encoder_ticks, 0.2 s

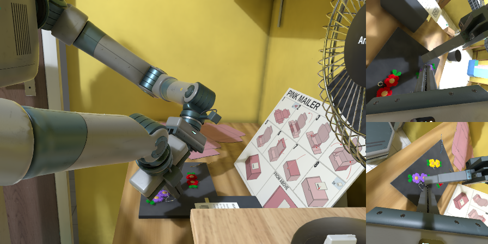R joints 69 42 -97 107 -100 35 -85, 570 -44 44, 13 65 -75, 51 61 61, 2. L joints 51 27 -66 94 -93 71 18, 543 -18 40, -20 -60 -77, -51 -61 61, 2. Torso joints 750. Base. Camera 677 -667 416, -15 94 -30, 98 17 5
2835,2521,943,3260,908,2442,1084,2,2630,2354,1301,3114,993,2858,2258,2,750,0,0,2048

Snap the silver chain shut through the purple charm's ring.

2835,2521,943,3260,908,2442,1085,4,2630,2354,1301,3112,993,2858,2257,0,750,0,0,2048
